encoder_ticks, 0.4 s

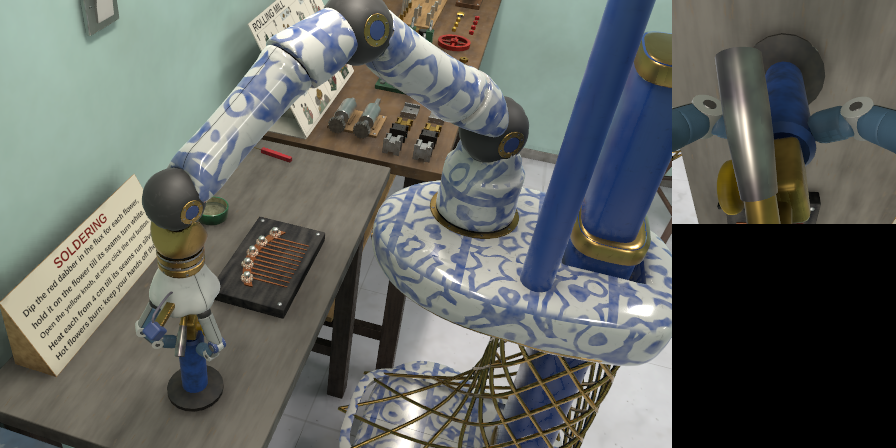R joints -39 48 21 78 -18 58 89, 401 437 105, -1 0 -100, 90 -43 -1, 32, tips 0 -26 133, 21 12 132, -19 11 133. Torso joints 541. Base. Camera 59 994 821, 20 -77 -61, -95 -30 6
1603,2593,2285,2937,1844,2703,3062,32,0,-26,133,21,12,132,-19,11,133,541,0,0,2048

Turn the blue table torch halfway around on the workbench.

1602,2598,2282,2941,1844,2694,3064,17,0,-13,126,5,3,122,-1,2,120,542,0,0,2048
